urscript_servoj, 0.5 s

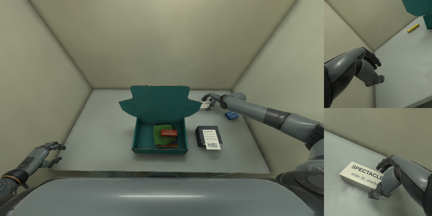R joints 37 68 -66 86 77 -19 31, 615 -326 41, -2 36 -93, 100 3 0, 74, tips 17 1 124, 28 92 125, 6 93 125, -13 40 67. L joints -66 28 35 131 92 -30 -46, 248 497 121, 35 0 -94, -94 0 -35, 29, tips 17 -24 123, 26 -70 124, 6 -70 124, -15 -70 121. Torso joints 753. Base. Head 0 54. Camera 123 0 678, 58 0 -81, 0 -100 0
servoj([0.6386, 1.1903, -1.1478, 1.5067, 1.3375, -0.3263, 0.5423]) # right
rq_move(57) # right
set_thumb([0.017, 0.001, 0.124]) # right
set_index([0.028, 0.092, 0.125]) # right
set_middle([0.006, 0.093, 0.125]) # right
set_ring([-0.013, 0.040, 0.067]) # right
servoj([-1.1549, 0.4910, 0.6021, 2.2927, 1.6049, -0.5185, -0.8068]) # left
rq_move(177) # left
set_thumb([0.017, -0.024, 0.123]) # left
set_index([0.026, -0.070, 0.124]) # left
set_middle([0.006, -0.070, 0.124]) # left
set_ring([-0.015, -0.070, 0.121]) # left
set_torso([0.753])
set_base([0.000, 0.000, 0.0000])
set_head([0.0013, 0.9487])

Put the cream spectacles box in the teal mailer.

servoj([0.5671, 1.0982, -1.0980, 1.5886, 0.5872, -0.5902, 1.0076]) # right
rq_move(62) # right
set_thumb([0.017, 0.002, 0.124]) # right
set_index([0.028, 0.091, 0.125]) # right
set_middle([0.006, 0.092, 0.125]) # right
servoj([-1.1532, 0.4914, 0.6009, 2.2902, 1.6055, -0.5185, -0.8085]) # left
rq_move(176) # left
set_base([0.000, 0.000, 0.0004])
